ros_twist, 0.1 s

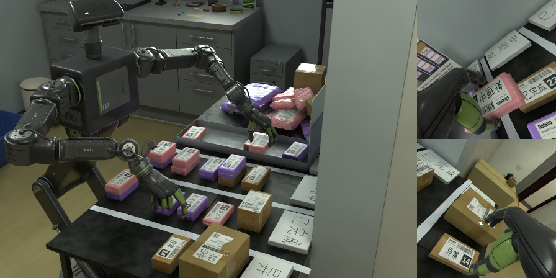R 543 -255 186, 7 2 -100, 99 14 8, 84, tips 15 -3 125, 24 96 126, 6 96 126, -10 40 66, -21 39 60. L 511 385 130, 7 1 -100, -98 -17 -8, 62, tips 15 -9 124, 24 -86 125, 6 -86 125, -10 -43 55, -22 -41 51. Base. Camera 1377 -1248 1073, -51 74 -45, 83 56 -2

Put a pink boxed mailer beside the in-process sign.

right_twist: {linear: {x: 0.000, y: 0.000, z: 0.000}, angular: {x: 0.00, y: 0.00, z: 0.00}}
right_gripper: {position: 0.085}
right_thumb: {thumb_x: 0.000, thumb_y: 0.000, thumb_z: 0.000}
right_index: {index_x: 0.000, index_y: 0.000, index_z: 0.000}
right_middle: {middle_x: 0.000, middle_y: 0.000, middle_z: 0.000}
right_ring: {ring_x: 0.000, ring_y: 0.000, ring_z: 0.000}
right_little: {little_x: 0.000, little_y: 0.000, little_z: 0.000}
left_twist: {linear: {x: 0.185, y: -0.114, z: -0.060}, angular: {x: 0.07, y: -0.02, z: -0.04}}
left_gripper: {position: 0.048}
left_thumb: {thumb_x: 0.000, thumb_y: 0.000, thumb_z: 0.000}
left_index: {index_x: 0.000, index_y: 0.000, index_z: 0.000}
left_middle: {middle_x: 0.000, middle_y: 0.000, middle_z: 0.000}
left_ring: {ring_x: 0.000, ring_y: 0.000, ring_z: 0.000}
left_little: {little_x: 0.000, little_y: 0.000, little_z: 0.000}
cmd_vel: {linear: {x: 0.000, y: 0.000}, angular: {z: 0.00}}
